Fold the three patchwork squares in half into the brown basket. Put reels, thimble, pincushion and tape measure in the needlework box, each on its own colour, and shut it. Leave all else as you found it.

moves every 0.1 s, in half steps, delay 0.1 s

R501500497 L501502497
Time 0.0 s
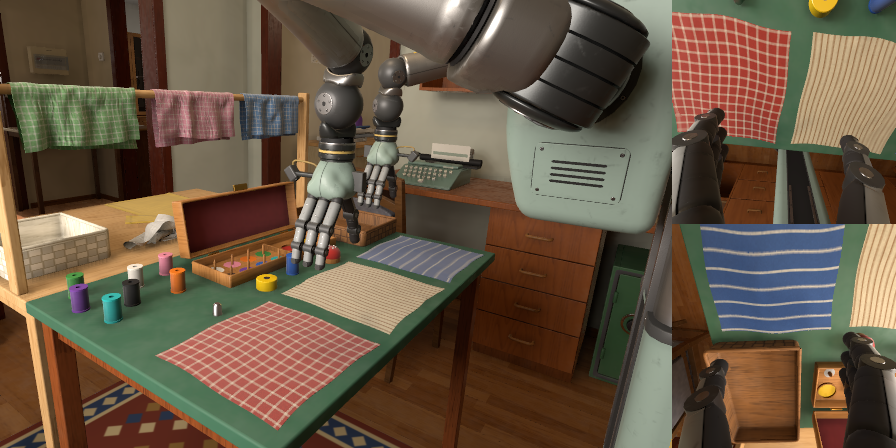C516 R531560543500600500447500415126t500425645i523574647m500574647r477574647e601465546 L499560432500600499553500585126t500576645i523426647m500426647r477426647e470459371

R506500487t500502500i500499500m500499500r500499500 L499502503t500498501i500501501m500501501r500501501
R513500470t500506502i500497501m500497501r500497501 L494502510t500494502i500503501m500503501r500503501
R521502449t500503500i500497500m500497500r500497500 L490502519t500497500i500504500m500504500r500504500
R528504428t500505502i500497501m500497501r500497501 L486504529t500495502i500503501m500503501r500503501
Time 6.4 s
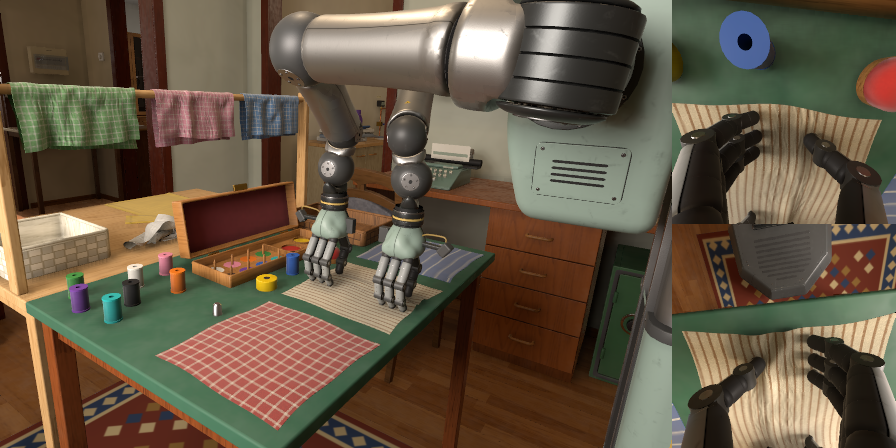C516 R533591456499600499441499419043t500473643i523534646m500533646r477532646e547484519 L498593483499600499558501581042t500528643i523465646m500469646r477465646e487484421

Rt500505500 Lt500493499
Rt500500502i500491500 Lt500499500m500504500
Rt500495502i500494500m500501501r500501501 Lt500505502i500505500m500499501r500502500
Rt500490502i500498500m500505501r500506501 Lt500511503i500501501m500495501r500497501
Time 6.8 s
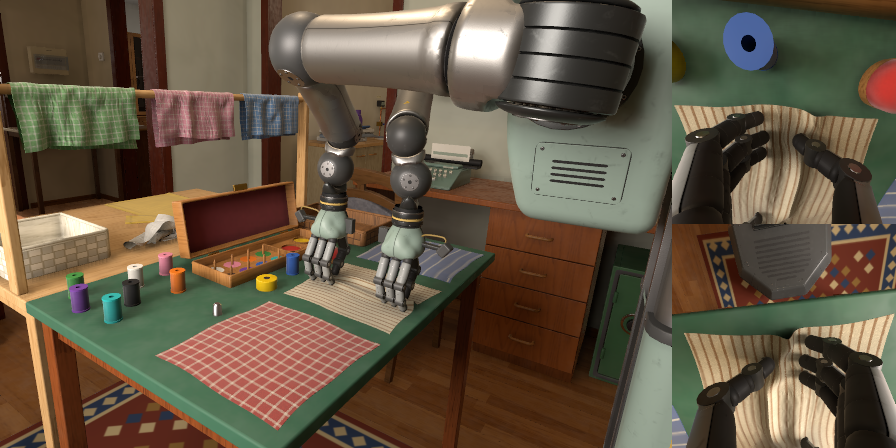C516 R533591456499600499441499419027t500480643i523532646m500525645r477524645e547484518 L498593482499600499558502581025t500519641i523469646m500476645r477473645e487484421

Rt500487502i500500501m500507501r500508501 Lt500514503i500499501m500492501r500495501
Rr500507501 Lr500495501
Rt500492501m500506501r500506501 Lr500495501
Rt500494501i500498500r500505501 Lt500506501
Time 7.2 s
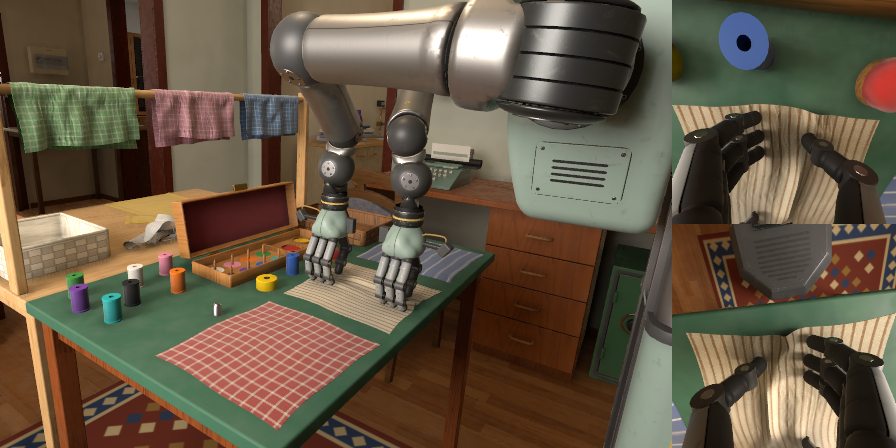C516 R534591457499600499441499419042t500470644i523534647m500530646r477530646e547484519 L499593483499600499558502581043t500530644i523466646m500469646r477470646e487483421

Rt500494501i500497500m500504500 L502508499501502497500t500505501i500503501r500496501
Rt500499500m500500501r500501500 Lt500502501i500502501m500501501r500499501
Rt500501500i500499500m500499500 Li500500501m500500501
Rt500507499i500496500m500496500r500497500 Lt500493499i500503500m500503500r500503500
Rt500513497i500493499m500493499r500494499 Lt500487497i500507499m500506499r500507499
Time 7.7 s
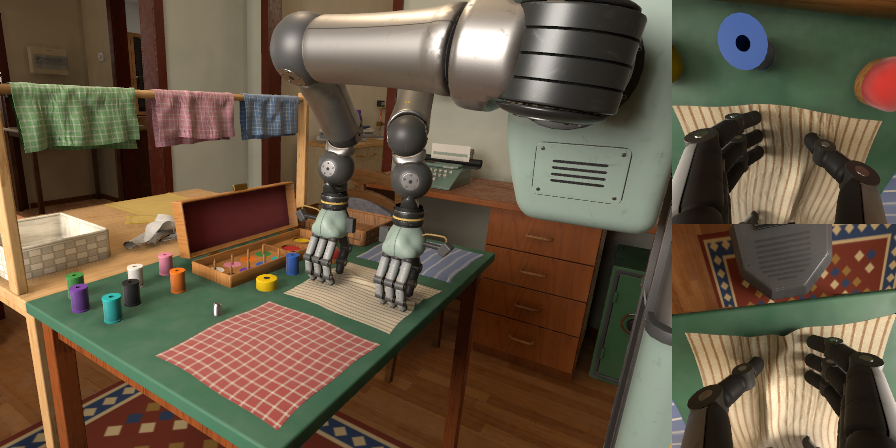C516 R534591457499600500441499419046t500468645i523534647m500532647r477531646e547484519 L499593483499600499559501581046t500532645i523466647m500469647r477470647e487483421

Rt500520495i500489498m500489498r500490498 Lt500480494i500511498m500510498r500511498
Rt500523492i500485497m500485497r500486497 Lt500479493i500514498m500513497r500513497
Rt500517494i500486498m500486497r500489498 Lt500485495m500511498r500512497
Rt500507498m500492499 Lt500494499r500507499
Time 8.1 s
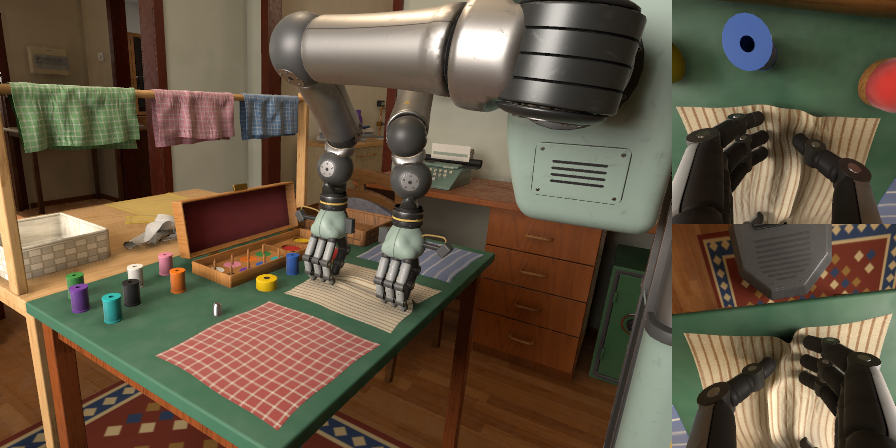C516 R533592456499600500441499419020t500485640i523528645m500523645r477521645e547484518 L498593482499600499559502581021t500516641i523470646m500477645r477477645e487484421

Rt500499503i500494500m500497501r500497501 Lt500514506i500506501m500496502r500495502
Rt500495504m500500502r500500502 Lt500517507m500494503
Rt500490505i500499501m500504502r500504502 Lt500514505i500505502
Rt500486505i500502502m500507502r500508502 L505508501i500506501r500497501
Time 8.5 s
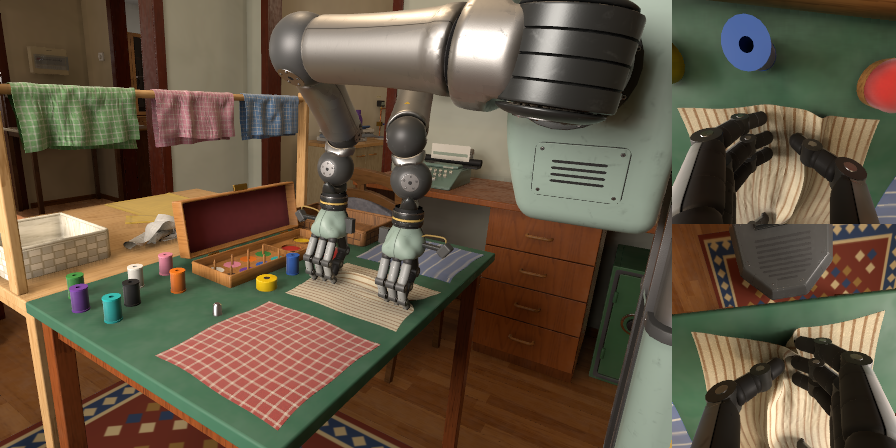C516 R534592457500600500441500419007t500490640i523521645m500516645r477515645e547484518 L498593483499600499558501581022t500519643i523472646m500479646r477479646e487483421

Rt500486504i500502502m500508502r500508502 Li500507500m500498500
Ri500502502m500508502r500508502 Li500508500m500499500
R503506501t500492501i500503501m500508501r500508501 Li500509500
Rt500493501m500507501 Lt500502500
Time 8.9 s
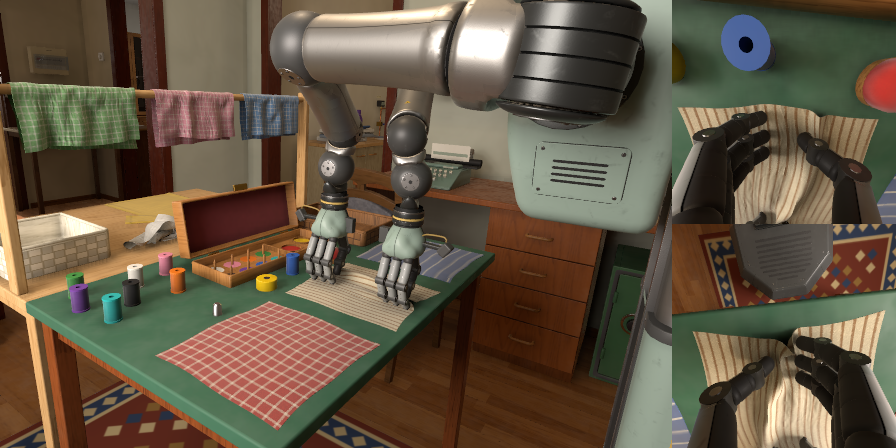C516 R534591457500600500441500419023t500479644i523522646m500520646r477520646e547483518 L498593483499600499558502581030t500524645i523472647m500476647r477476646e487483421

Rt500496501i500501501m500504501r500505501 Lt500501500i500508499m500501500
Rt500499501m500502501r500502501 Lt500497500i500505499m500502500r500501500
Rt500506499i500497500m500497500r500497500 Lt500491498i500507498m500505499r500504499
Rt500513496i500494498m500494498r500493498 Lt500485495i500510497m500507498r500507498
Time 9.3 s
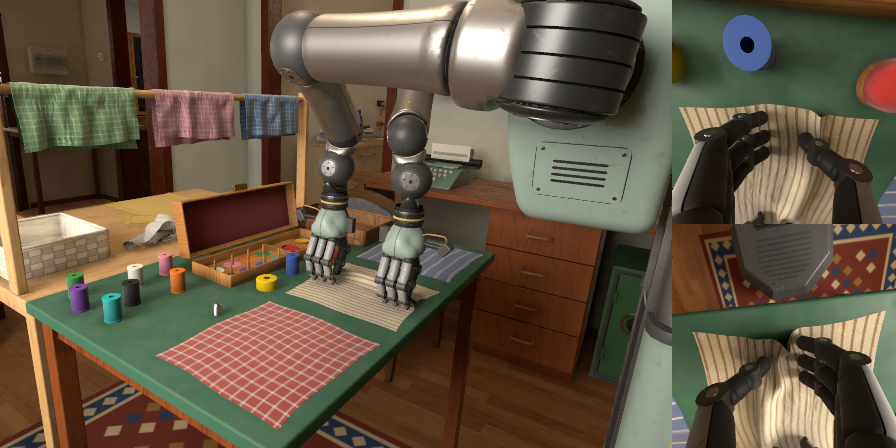C516 R534591457500600500441500419029t500476645i523523646m500523646r477524646e547483518 L498593483498600499558502581029t500524645i523472647m500477647r477477646e487483421

Rt500515495i500492498m500492498r500492498 Lt500485495i500512497m500507498r500508498
Rt500518493i500489497m500489497r500489497 Lt500484494i500515497m500509498r500509498
Rt500511496 Lt500490497
Rt500510497i500490498m500493499r500493499 Lt500510505i500497501m500497502r500497502
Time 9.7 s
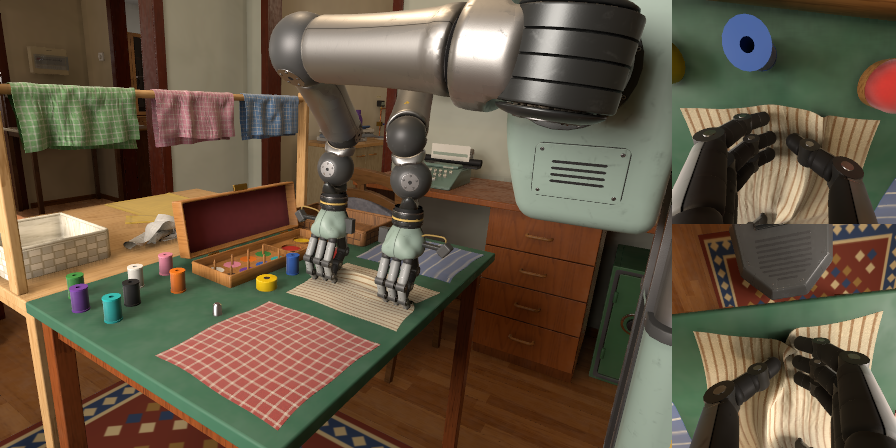C516 R534592457500600500441500419008t500490640i523518645m500515644r477516644e547484518 L498593483499600499558502581007t500510640i523477645m500485645r477485644e487484421

Rt500504499i500494499m500495499r500497500 Li500502502
Rt500501501i500498500m500498500r500498501 Lt500510505i500497502m500497502r500497502
Rt500499502i500500502m500498501r500500502 Lt500501501i500500501m500499501
Rt500497503i500502502m500499501r500501502 Lt500493498i500502499m500503499r500503499
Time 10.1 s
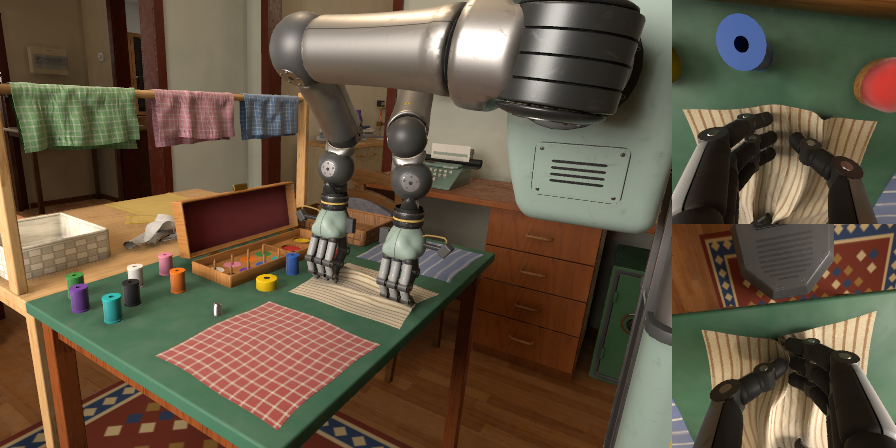C516 R534592457500600500441500419000t500495640i523510644m500512644r477510644e547484518 L499593483499600499559501581013t500515644i523479646m500484646r477484646e487483421

Rt500495503r500502501 Lt500487495i500506498m500506498r500506498
Rm500500501r500502501 Lt500484493i500508498m500508497r500508497
Rt500496502i500502501m500501501r500503501 Lt500483492i500510498m500511497r500509497
Rt500495503i500502502m500502502r500502502 Lt500491496i500508498m500507498
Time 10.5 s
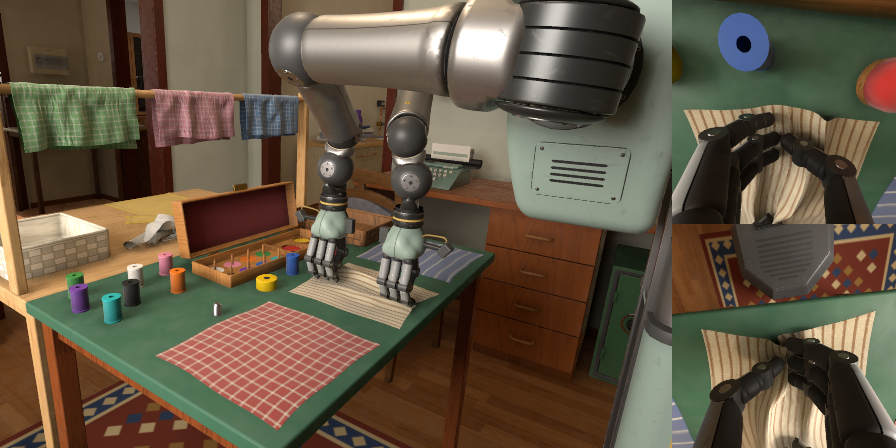C516 R534592457500600500441500419003t500491642i523510645m500511645r477510645e547484518 L498593483499600499559501581000t500503640i523481645m500489644r477490644e487484421

Rt500498501i500502501m500502501r500502501 Lt500512506i500495502m500498502r500496503
Rt500504499i500499500m500499500r500499500 Lt500505504i500497502m500500501r500496503
Rt500509496i500496499m500496499r500496499 Lt500497499i500501500m500505499r500500501
Rt500507497i500497499m500497499r500497499 Lt500507502i500500501m500500501r500498501
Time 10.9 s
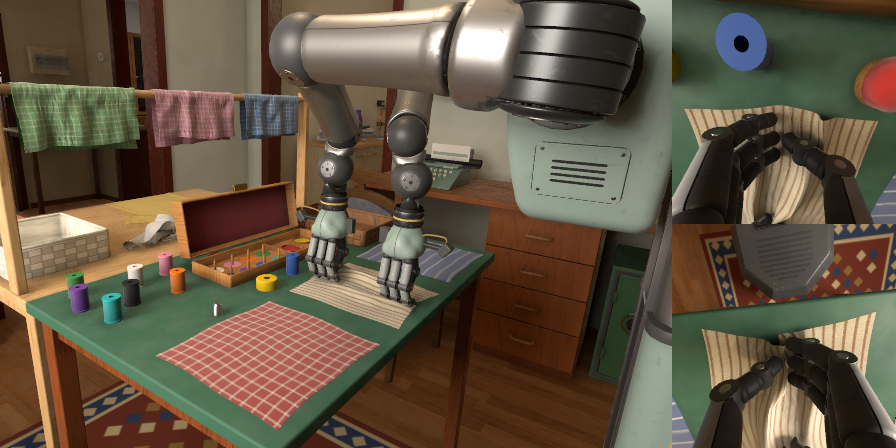C516 R534592457500600500441500419003t500490643i523510645m500511645r477510645e547484518 L499593483500600499559501581001t500507643i523484645m500488645r477490645e487484421

Rt500511495i500494498m500493498r500494498 Lt500506502i500502501m500502501r500500501
Rt500513494i500494498m500492498r500494498 Lt500507503m500497501
Rt500512494 Lt500503502i500502501
Rt500511495 Li500503501
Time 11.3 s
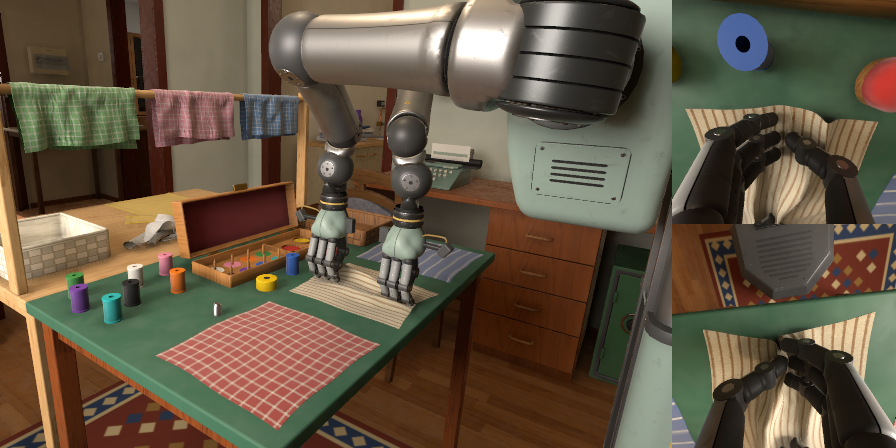C516 R534592457500600500441500419000t500494642i523504643m500511645r477504644e547484518 L498593483499600499559501581005t500511644i523484646m500488646r477491646e487483421

Rt500509496i500500501m500492498r500499500
Rt500506498i500501501m500493499r500501501 Lt500498499i500501500m500501500r500501500
Rt500505498i500502501m500494499 Lt500491496i500504499m500505499r500504499
Rt500503499i500502501m500495499r500502501 Lt500484492i500508497m500509497r500508497
Rt500511495i500498499m500491497r500497499 Lt500479488i500512495m500512495r500512495
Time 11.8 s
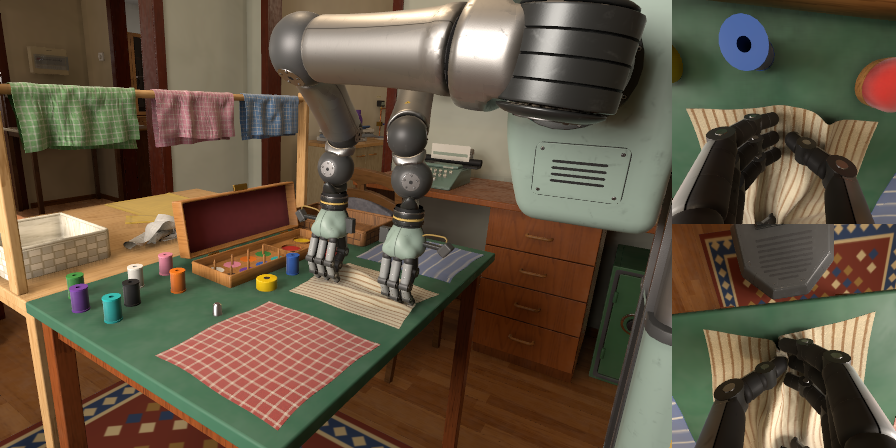C516 R534591457500600500441500419000t500494643i523504644m500511646r477505644e547483518 L498593483499600499559501581003t500509644i523485646m500488646r477491646e486483421

Rt500519489i500492497m500486495r500492497 Lt500481488i500514495m500512495r500511495
Rt500522487i500491496m500484494r500490496 Lm500513495r500508497
Rr500492496 Lt500508506i500493505m500501502r500494505
Rt500522487i500496498m500483494r500493497 Lt500507506i500494505m500502501r500494505
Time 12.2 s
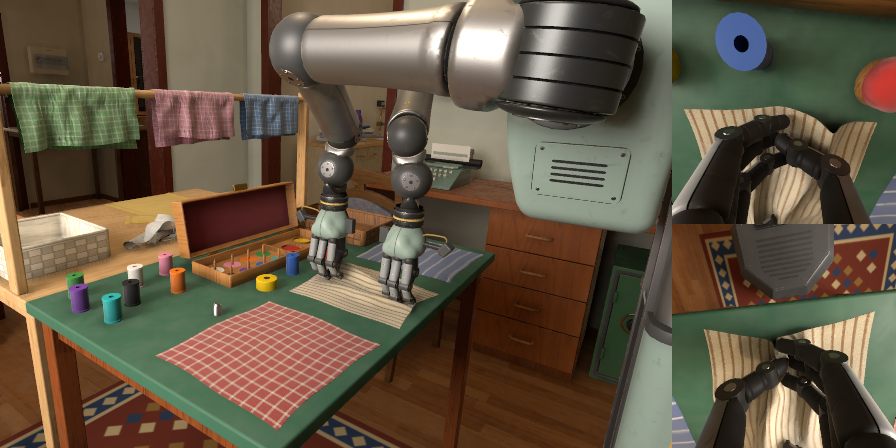C516 R534591457500600500441500419000t500495642i523499642m500512646r477501643e547483518 L499593483500600499559501581000t500499639i523498641m500488645r477503641e487484421

Rt500522486 Lt500505505i500497504m500503501r500497504
Rm500482493 Lt500500502i500503501m500504500
Lt500497501i500503501r500502501
Li500504500m500505500
Li500501500m500505500
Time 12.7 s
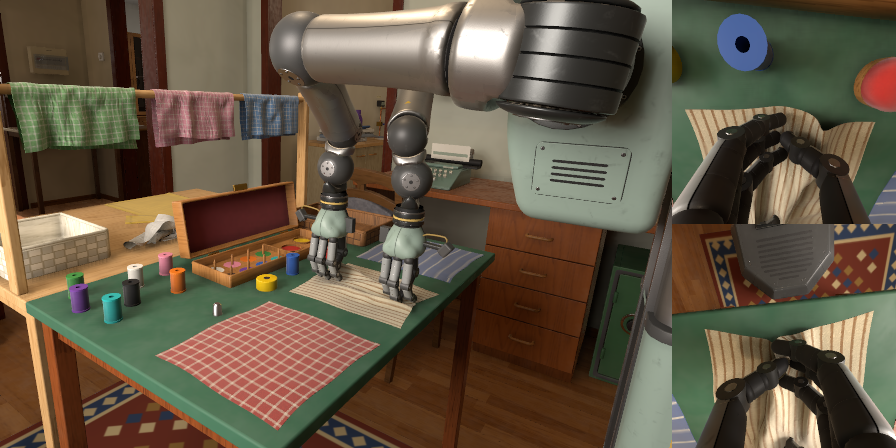C516 R534591457500600501441500419000t500496642i523496641m500513646r477498642e547483518 L499593483499600499559501581000t500504645i523493647m500490647r477499646e486483421

Lm500506500
R501504497 L503508498i500502499m500502499
R501500497 L503502498t500487494i500507497m500508497r500507497
R501496497 L503494498t500478486i500513494m500514493r500512493
R501490497i500499500m500481493 L502482496t500473481i500514493m500518492r500514492
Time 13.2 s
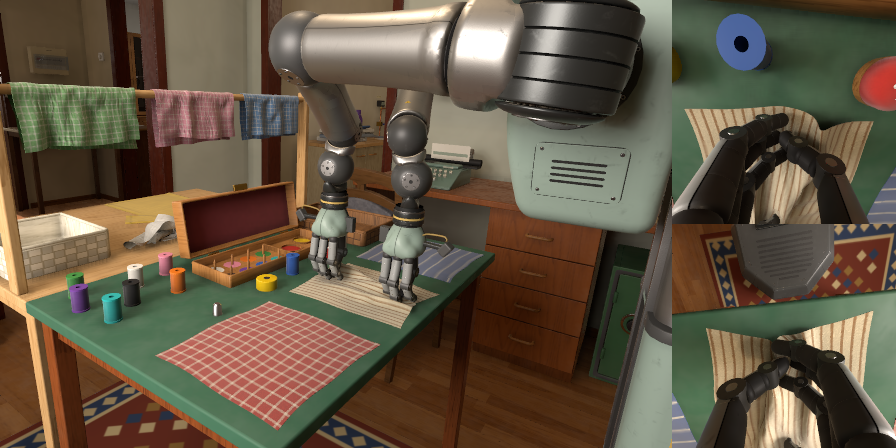C516 R534591457500600500441500419000t500498642i523496641m500514647r477498642e547483518 L499592483500600499559501581000t500502645i523497645m500489648r477503645e486483421

R501486497i500498500 L501478497m500520491
R501486497t500517489m500478492 L501482497t500478485i500505498r500504498
R501490497m500477491r500498499 L501488497t500486490i500498501m500520492r500498501
R501494497 L502490499t500512504i500486507m500508498r500482507
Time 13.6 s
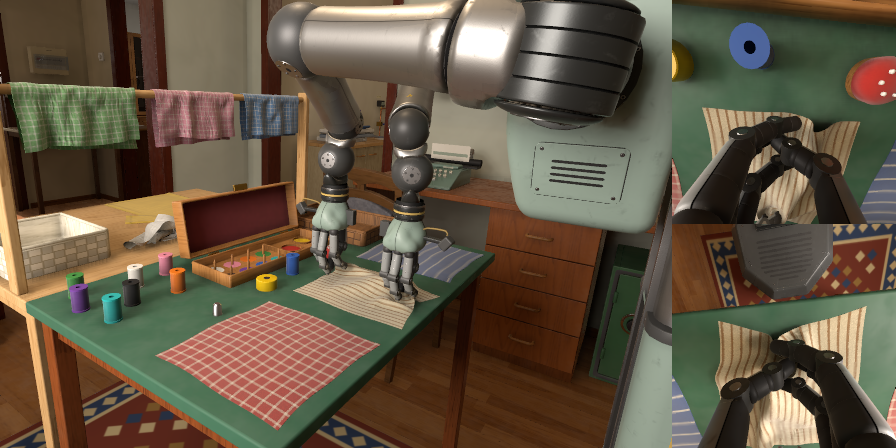C516 R534588457500600500441500419000t500504639i523494641m500516648r477495641e547481519 L499588483500600499559501581000t500493640i523509640m500485649r477514639e486481420

R502494499i500499499m500475490r500498499 L502492499m500508498
R502494499 L501494497m500509498
R502494499 L501494497t500506502i500495502r500492502
R501494497 L502494499t500505500
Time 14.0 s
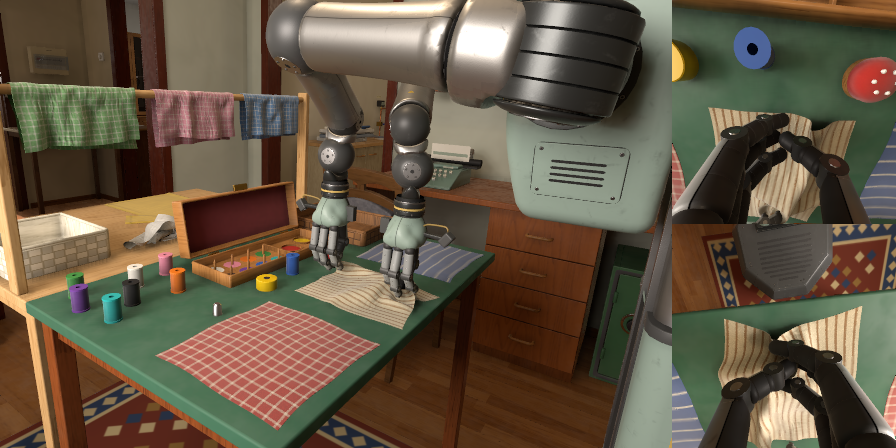C516 R534586457500600500441500419000t500504639i523494640m500516649r477494640e547480519 L499586483500600499559500581000t500504644i523496646m500490648r477497646e486479419

R499494498 L502494499t500503500i500497500m500503498r500496500
R502494499 L501496497t500503500m500501499r500498501
R502496499 L501496497t500503501i500497500m500499499r500497501
R502496499 L501496497t500503500i500497500
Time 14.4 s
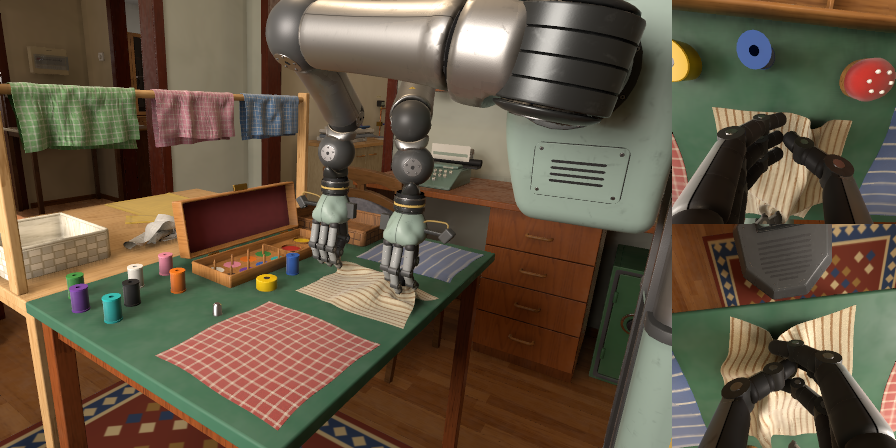C516 R534585457500600500441500419000t500504639i523493640m500516649r477494640e548479519 L499585483500600499559500581000t500509645i523493646m500492647r477493647e486478419

R501496497 L501496497t500504500i500496500m500497500r500496500
R501498497 Lt500504500
R501498497 L502498499i500497500m500497500r500497500
R500498500 L502498499t500502500r500498500
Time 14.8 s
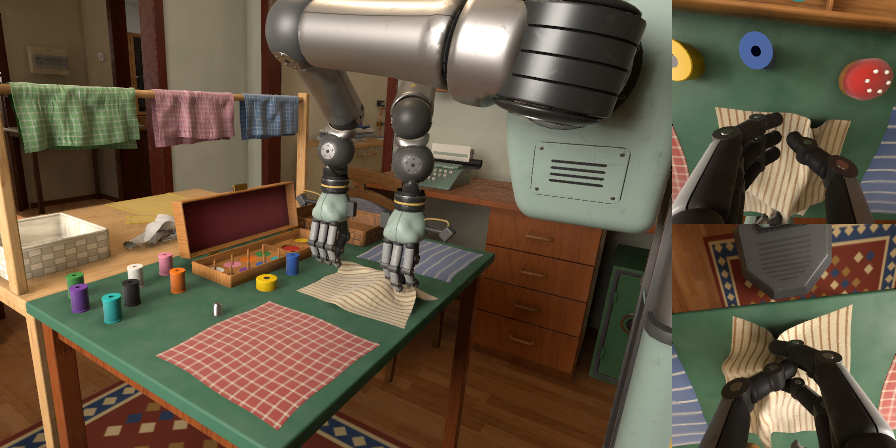C516 R534584457500600500441500419000t500504639i523493640m500516649r477494640e548478519 L499584483500600499559500581005t500513645i523489646m500489647r477489647e486478419

R502498499 L502498499t500503500i500497500m500497500r500497500
R501498497 L502498499t500503500
R501498497 Lt500503500i500497500m500497500r500497500
Lt500506500i500494500m500494500r500494500
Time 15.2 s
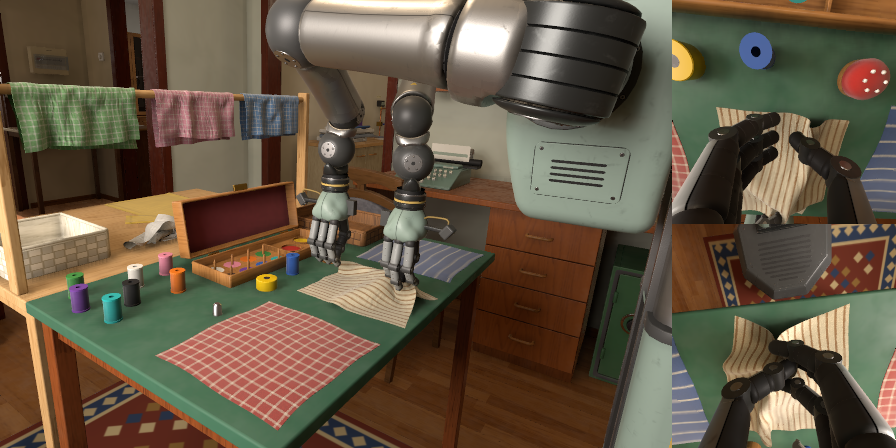C516 R534583457500600500441500419000t500504639i523493640m500516649r477494640e548477519 L499583483500600499559501581011t500515645i523486646m500487647r477487647e486477419

L501500497t500508500i500492500m500491500r500491500
Lt500511500i500489500m500489500r500489500
Lt500512500i500489500m500489500r500489500
Lt500512500i500488500m500489500r500489500
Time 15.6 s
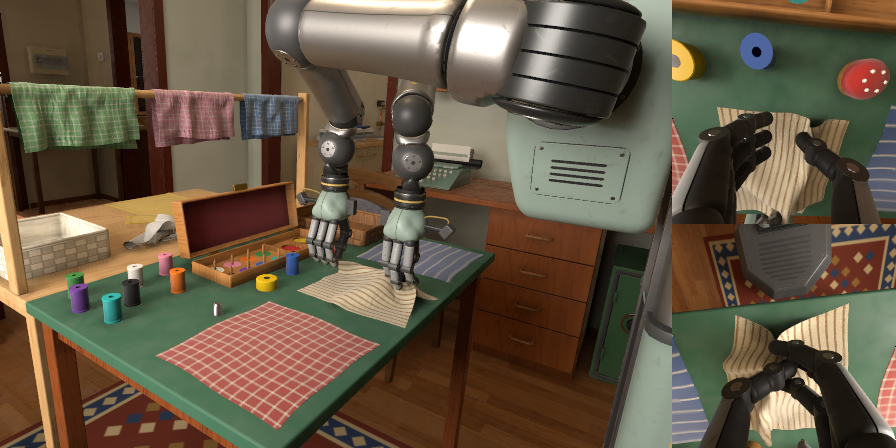C516 R534583457500600500441500419000t500504639i523493640m500516649r477494640e548477519 L499583483500600499559501581033t500526645i523475646m500475647r477475647e486477419

Lt500512500i500488500m500488500r500488500
Lt500512500i500488500m500488500r500488500
Li500492500
hold
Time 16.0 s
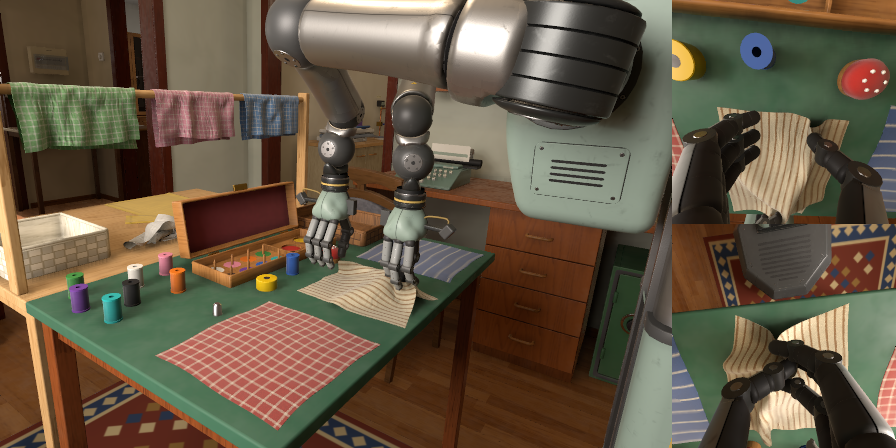C516 R534583457500600500441500419000t500504639i523493640m500516649r477494640e548477519 L499583483500600499559500581056t500537645i523463647m500463647r477463647e486477419

hold
Lt500501500i500500501m500500499r500500499
Lt500504500i500497500m500497500r500497500
Li500496500
Lm500497500r500497500
hold
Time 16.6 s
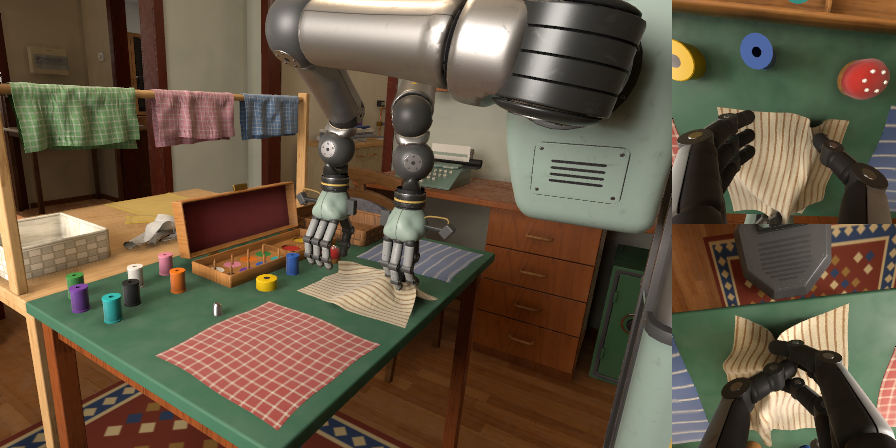C516 R534583457500600500441500419000t500504639i523493640m500516649r477494640e548477519 L499583483500600499559500581067t500543645i523458647m500458647r477458647e486477419

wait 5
R502502496
hold
hold
hold
L502502492
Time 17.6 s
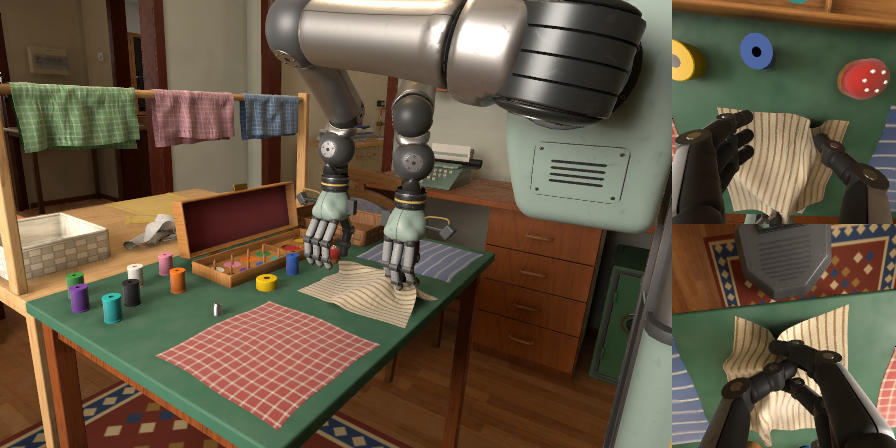C516 R534583457500600500441500419000t500504639i523493640m500516649r477494640e548477519 L499583483500600499559500581069t500544645i523457647m500457646r477457647e486477419

L502504483498502501500
L502508476497504502500
L503512473498504504500
L506516478498504504500
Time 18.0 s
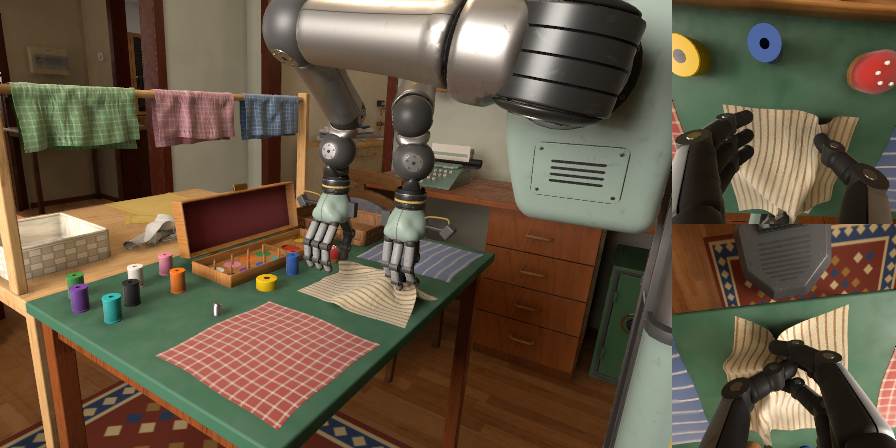C516 R534583457500600500441500419000t500504639i523493640m500516649r477494640e548477519 L499584479499600498560502580069t500544645i523457647m500457646r477457647e485477418

L506518483
L507524489
L509528495
L509524499
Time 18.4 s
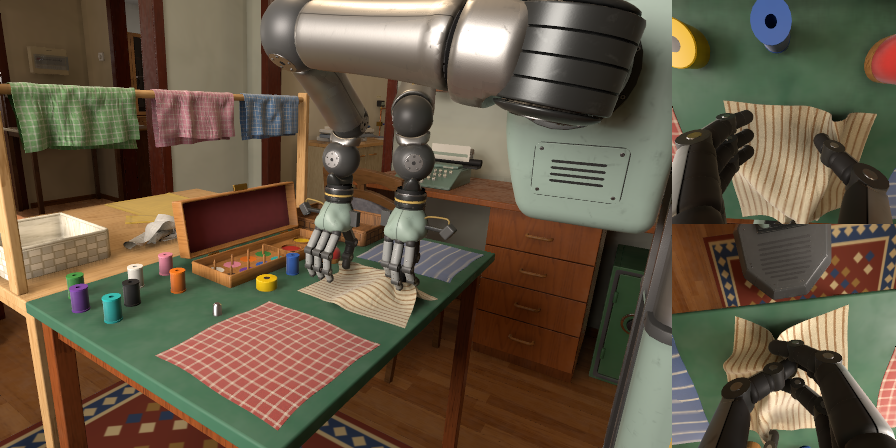C516 R534583457500600500441500419000t500504639i523493640m500516649r477494640e548477519 L501589477498600497562504579069t500544645i523457647m500457646r477457647e484480418

L508518502
L510512506
L515506510
L515502514
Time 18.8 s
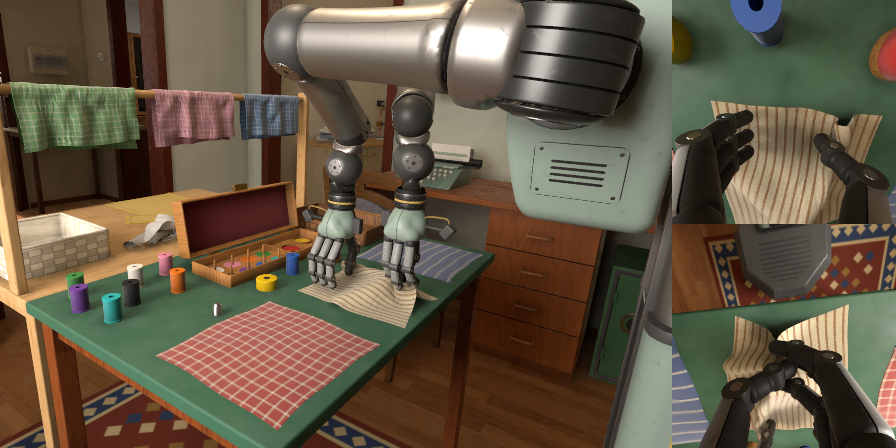C516 R534583457500600500441500419000t500504639i523493640m500516649r477494640e548477519 L502592478498600497561504579069t500544645i523457647m500457646r477457647e485481419

L515502519
L517502522
L518500524
L517500522500500500500
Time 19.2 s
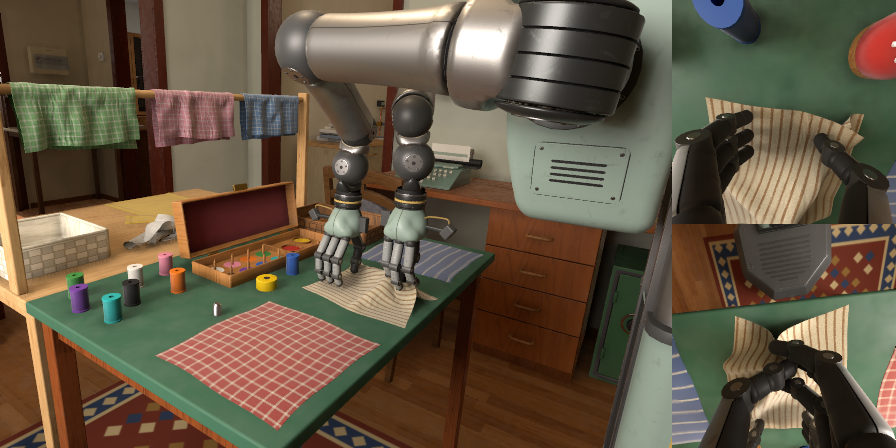C516 R534583457500600500441500419000t500504639i523493640m500516649r477494640e548477519 L506592482498600497561504579069t500544645i523457647m500457646r477457647e488483423

L514502517
hold
L503500501
hold
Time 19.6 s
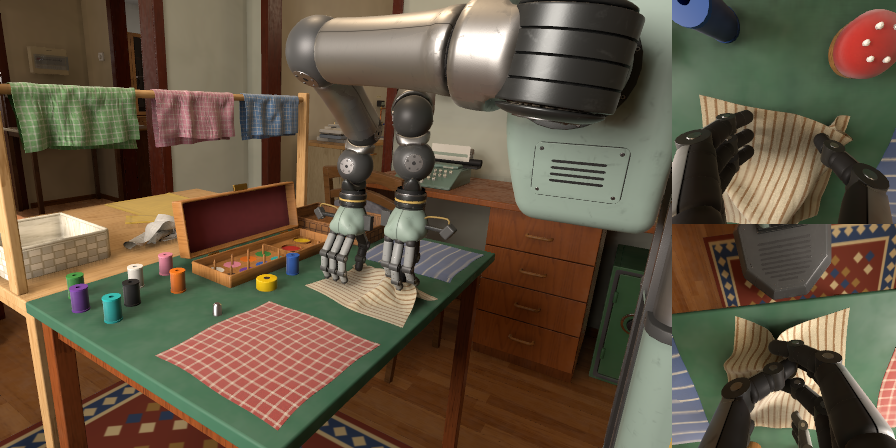C516 R534583457500600500441500419000t500504639i523493640m500516649r477494640e548477519 L508592486498600497561504579069t500544645i523457647m500457646r477457647e492483426

hold
L501504497
L499508498
L499510498
L501510497t500501500
hold
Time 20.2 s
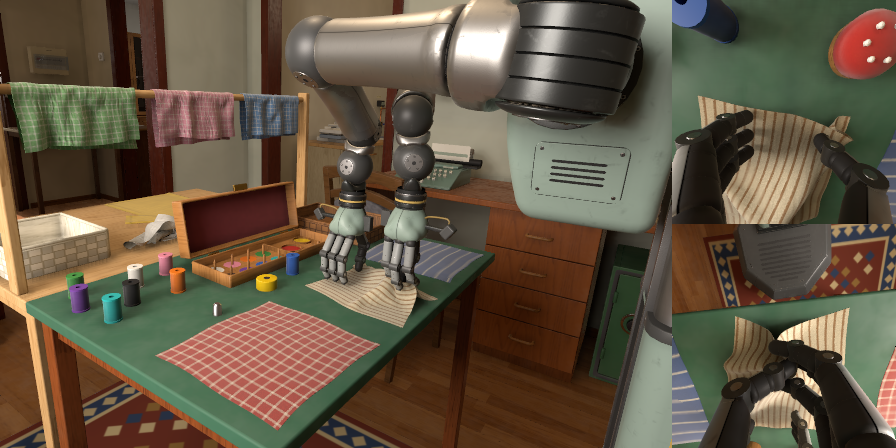C516 R534583457500600500441500419000t500504639i523493640m500516649r477494640e548477519 L508592486498600497562503579069t500544645i523457647m500457646r477457647e492484426

R500502500
Lt500502500
hold
hold
L496508493498498501500
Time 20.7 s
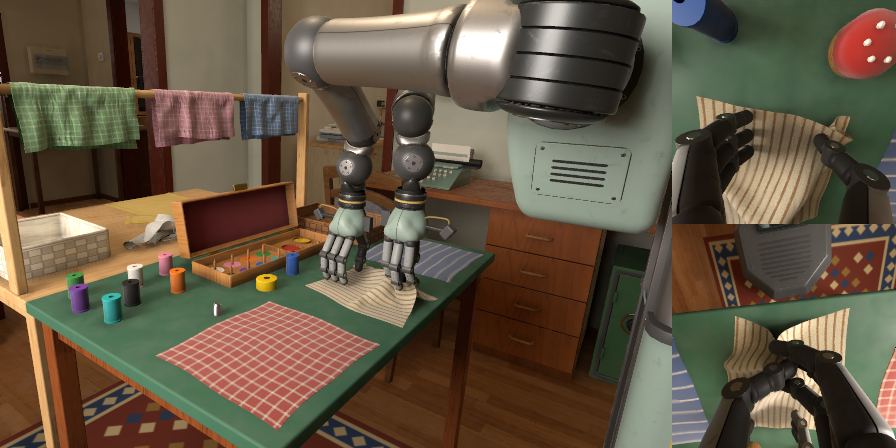C516 R534583457500600500441500419000t500504639i523493640m500516649r477494640e548477519 L508592486499600498562503579069t500544645i523457647m500457646r477457647e491484425

L491508489498494501500t500502501
L485508486497492502500
L480508481497490502500
L478508478497488502500
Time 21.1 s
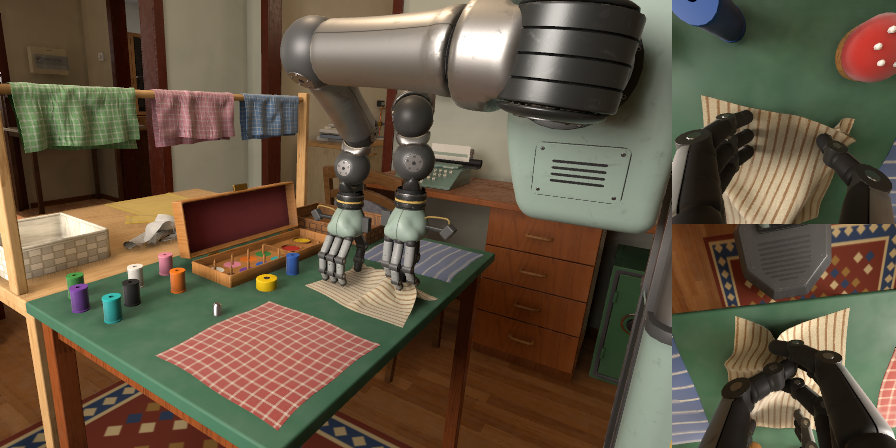C516 R534583457500600500441500419000t500504639i523493640m500516649r477494640e548477519 L507593485499600498560502580072t500548645i523457647m500457646r477457647e490484424

L478506474498488504500t500495500i500502500m500502500r500502500
L480506473498488504500t500488500i500505500m500505500r500505500
L481506472498486501500t500481499i500508500m500508500r500508500
L484506472498488501500t500481498i500507499m500508499r500508499
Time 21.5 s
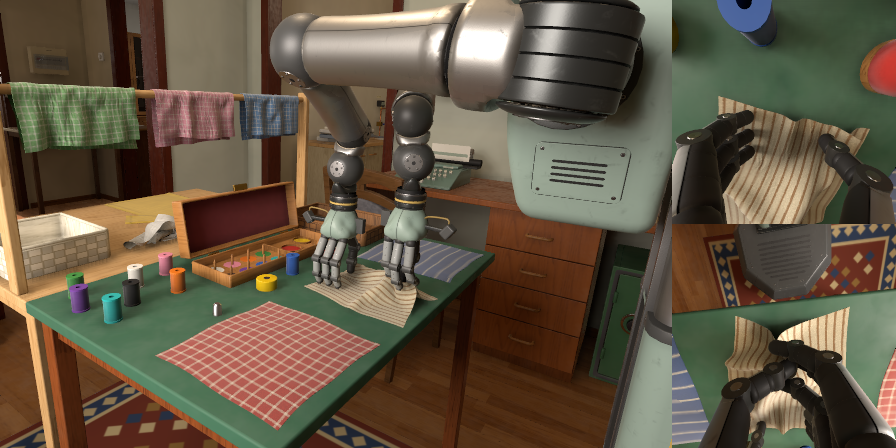C516 R534583457500600500441500419000t500504639i523493640m500516649r477494640e548477519 L503593481499600498553503585072t500549645i523459647m500459646r477459647e486484420

L483506471497488502500t500499500i500496500m500496500r500496500
L485506470497488502500i500493500r500493500
L486506471497488502500t500507500
L488506475498490501500t500503500
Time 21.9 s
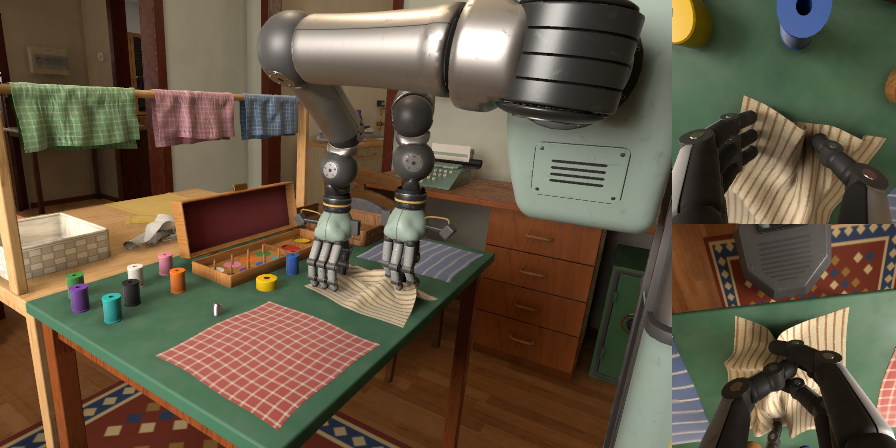C516 R534583457500600500441500419000t500504639i523493640m500516649r477494640e548477519 L500593476499600498545503589065t500544645i523460647m500460646r477460646e482484416

L491506480498494501500
L496506489498496501500t500498500m500499500
Lt500496501
Lt500495501
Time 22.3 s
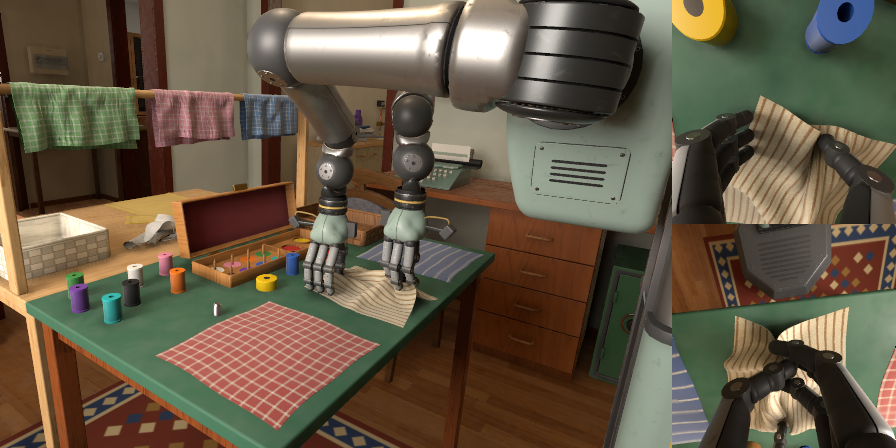C516 R534583457500600500441500419000t500504639i523493640m500516649r477494640e548477519 L498593472499600498541503591074t500549644i523457646m500458646r477458646e480484413

L497506495t500494501
L497506495t500493500
L498504497495500503500t500493500
L498504497490502503500t500492500
L500502500487502505500t500492500
